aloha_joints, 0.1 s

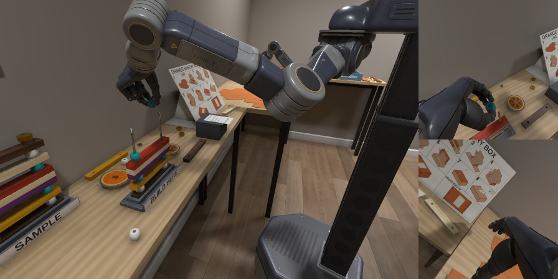R joints 31 45 -22 89 34 -91 -18, 581 -266 145, 6 0 -100, 93 35 6, 96, tips 15 -12 123, 21 106 124, 4 106 125, -13 107 122, -28 104 102. L joints 81 82 -50 48 95 -91 -20, 449 589 249, 5 -44 -90, -99 -10 0, 15, tips 16 -33 123, 24 -63 125, 6 -64 125, -10 -42 56, -22 -42 51. Torso joints 603. Base. Camera 0 954 412, 52 -73 -44, -81 -59 2
[1.413, 1.426, -0.875, 0.830, 1.660, -1.589, -0.353, 0.16, 0.016, -0.033, 0.123, 0.024, -0.063, 0.125, 0.006, -0.064, 0.125, -0.010, -0.042, 0.056, -0.022, -0.042, 0.051, 0.545, 0.786, -0.379, 1.551, 0.590, -1.595, -0.314, 1.00, 0.015, -0.012, 0.123, 0.021, 0.106, 0.124, 0.004, 0.106, 0.125, -0.013, 0.107, 0.122, -0.028, 0.104, 0.102, 0.603, 0.000, 0.000, 0.000]

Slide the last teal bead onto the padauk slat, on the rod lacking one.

[1.428, 1.411, -0.877, 0.877, 1.653, -1.581, -0.334, 0.00, 0.017, -0.052, 0.117, 0.022, -0.053, 0.122, 0.006, -0.055, 0.121, -0.010, -0.042, 0.056, -0.022, -0.042, 0.051, 0.545, 0.786, -0.378, 1.551, 0.590, -1.595, -0.314, 1.00, 0.015, -0.012, 0.123, 0.021, 0.106, 0.124, 0.004, 0.106, 0.125, -0.013, 0.107, 0.122, -0.028, 0.104, 0.102, 0.603, 0.000, 0.000, 0.000]
